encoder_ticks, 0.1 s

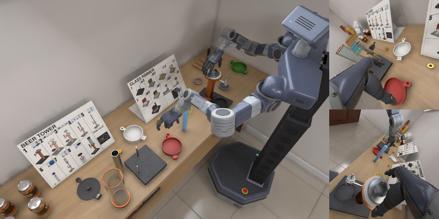R joints 40 63 -59 105 83 -90 -20, 426 -75 270, -3 1 -100, 26 97 1, 96, tips 15 -17 121, 21 107 124, 4 112 122, -13 112 119, -28 109 98. L joints 62 98 -113 101 54 -69 102, 500 382 171, 0 0 -100, -64 -76 0, 96, tips 15 13 123, 24 -105 125, 7 -106 125, -10 -41 66, -22 -39 59. Torso joints 609. Base. Camera 133 1056 1196, 33 -56 -76, -87 -50 0
2500,2761,1378,3238,2989,1027,1826,96,15,-17,121,21,107,124,4,112,122,-13,112,119,-28,109,98,2756,3166,768,3193,2664,1263,3203,96,15,13,123,24,-105,125,7,-106,125,-10,-41,66,-22,-39,59,609,0,0,2048

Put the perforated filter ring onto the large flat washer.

2490,2790,1399,3233,3013,1015,1842,96,15,-18,120,21,112,121,4,112,123,-13,112,119,-29,109,98,2756,3167,768,3194,2665,1262,3203,96,15,13,123,24,-106,124,7,-106,125,-10,-41,66,-21,-39,59,609,0,0,2048
